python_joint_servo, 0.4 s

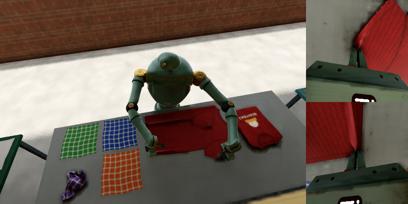R joints 96 10 -91 51 -127 101 -98, 649 -101 815, 1 -1 -100, 95 31 0, 5. L joints 89 45 -76 54 112 -105 -31, 629 430 814, 0 1 -100, -95 -31 0, 4. Torso joints 219. Base. Camera 1050 -5 1955, -61 -10 -78, -10 99 -4
right.servo_j([1.680, 0.170, -1.586, 0.890, -2.211, 1.766, -1.711])
right.gripper.move(0.005)
left.servo_j([1.558, 0.779, -1.329, 0.935, 1.963, -1.836, -0.541])
left.gripper.move(0.004)
torso.move(0.219)
base.move(0.000, 0.000, 0.000)

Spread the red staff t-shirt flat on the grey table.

right.servo_j([1.675, 0.192, -1.587, 0.932, -2.214, 1.764, -1.688])
left.servo_j([1.550, 0.795, -1.333, 0.972, 1.961, -1.833, -0.521])
left.gripper.move(0.005)
